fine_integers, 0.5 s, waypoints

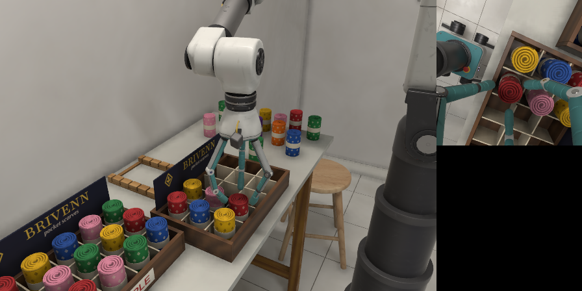R 319 100 95, 0 1 -100, 99 -11 0, 54, tips 0 -33 200, 29 17 200, -29 16 199. Base. Camera 28 640 531, 48 -75 -46, -85 -53 -2
31891,10001,9502,-23352,-20976,-80,5389,0,-3334,19961,2878,1720,19984,-2884,1639,19929,0,0,0

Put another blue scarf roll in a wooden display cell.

32386,-63,12971,-24406,-20251,-489,5343,0,-3286,19965,2868,1716,19990,-2888,1652,19922,5,-18,1
